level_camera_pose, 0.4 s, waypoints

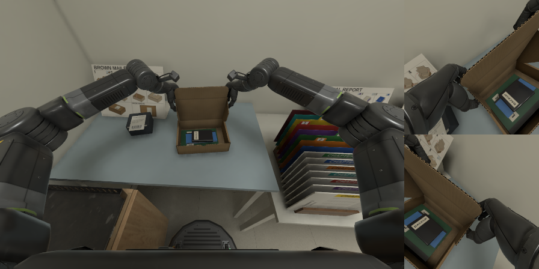R 115 383 527, -21 98 -4, -30 -3 95, 31, tips 12 27 123, 21 71 125, 4 75 125, -12 78 122, -27 79 109. L -114 384 518, 22 98 -3, -21 2 -98, 46, tips 11 -15 124, 21 -77 125, 4 -77 126, -13 -78 122, -27 -80 109. Base. Head 0 49. Camera 586, 0 75 66, 100 0 0
R529596382479598496470497595031t500500500i500500500m500500500r500500500l500500500 L472596379522598497479502402046t500500500i500500500m500500500r500500500l500500500 B500500500 E500500

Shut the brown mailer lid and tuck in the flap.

R528604371469591526466463586050t506485502i500506501m500502501 L473604369529592528473536411045t506498501
